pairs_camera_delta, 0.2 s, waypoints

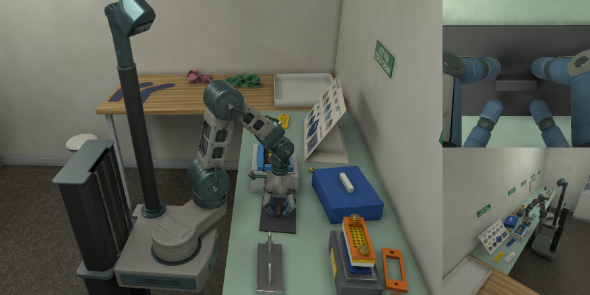R 212 220 1359, 5 86 51, 81 -33 48, 54, tips 0 -36 158, 36 0 157, 0 36 157, -36 0 157. Base. Camera 1789, -5 -85 -52

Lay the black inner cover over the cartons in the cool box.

position x=+1 y=+10 z=+6 grip=+1 thumb thumb_x=+0 thumb_y=-1 thumb_z=+0 index index_x=+0 index_y=+0 index_z=+0 middle middle_x=+0 middle_y=+0 middle_z=+0 ring ring_x=+0 ring_y=+0 ring_z=+0 | base forward=+0 left=+0 turn_left=+0.0
